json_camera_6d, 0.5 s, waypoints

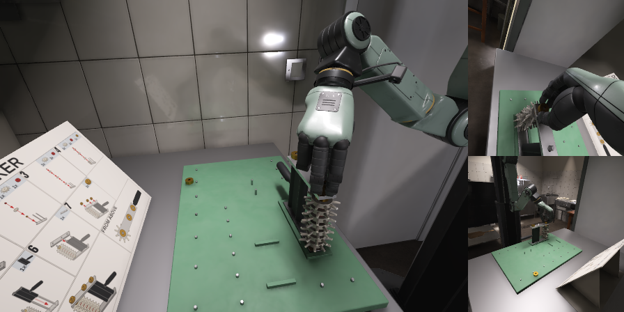R 169 46 403, 4 89 46, -47 42 -77, 18, tips 19 37 148, 31 74 149, 8 75 150, -13 48 75. Base. Camera 422, -4 -89 -46
{"arm": {"position": [0.169, 0.046, 0.403], "rotation": [0.879, 0.184, -0.440, -0.475, 0.423, -0.772], "gripper": 0.018, "thumb": [0.019, 0.037, 0.148], "index": [0.031, 0.074, 0.149], "middle": [0.008, 0.075, 0.150], "ring": [-0.013, 0.048, 0.075]}, "base": [0.000, 0.000, 0.000]}

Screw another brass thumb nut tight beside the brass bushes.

{"arm": {"position": [0.169, 0.046, 0.403], "rotation": [0.418, 0.405, -0.813, -0.908, 0.224, -0.355], "gripper": 0.002, "thumb": [0.021, 0.049, 0.145], "index": [0.030, 0.069, 0.148], "middle": [0.008, 0.069, 0.148], "ring": [-0.013, 0.050, 0.069]}, "base": [0.000, 0.000, 0.000]}
